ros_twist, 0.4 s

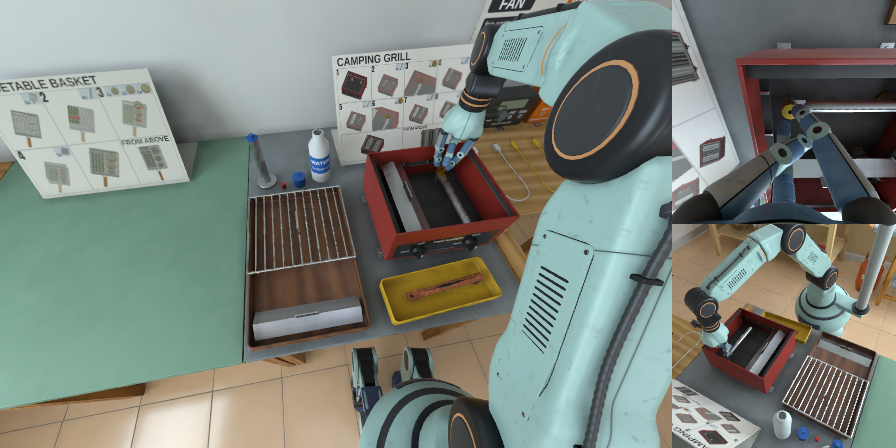R 540 -83 126, -1 0 -100, -94 35 1, 30, tips 0 34 130, 13 12 155, -15 8 156. Base. Head 0 57. Camera 47 210 576, 54 0 -84, 0 -100 0

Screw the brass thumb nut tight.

twist: {linear: {x: -0.006, y: -0.010, z: -0.029}, angular: {x: 0.00, y: 0.00, z: -1.04}}
gripper: {position: 0.030}
thumb: {thumb_x: 0.000, thumb_y: 0.000, thumb_z: 0.000}
index: {index_x: 0.000, index_y: 0.000, index_z: 0.000}
middle: {middle_x: 0.000, middle_y: 0.000, middle_z: 0.000}
cmd_vel: {linear: {x: 0.000, y: 0.000}, angular: {z: 0.000}}
head: {pan: 0.00, tilt: 0.00}
